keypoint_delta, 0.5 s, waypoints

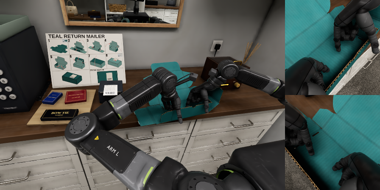R 290 452 553, -7 88 -47, -65 32 69, 61, tips 14 -7 124, 16 95 127, 7 43 75, -10 40 66, -22 39 60. L 190 444 486, 37 87 -34, -14 -31 -94, 72, tips 15 12 123, 13 -106 123, 6 -44 74, -10 -41 66, -21 -39 60. Base. Camera 485, 3 58 82, 100 -6 0

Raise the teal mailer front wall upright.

R500512501499500501508499491t497509501i498508497m500500500r500500499l500500500 L425446514506524545485499518t500491502i502512503m500500500l500500500 B500500500
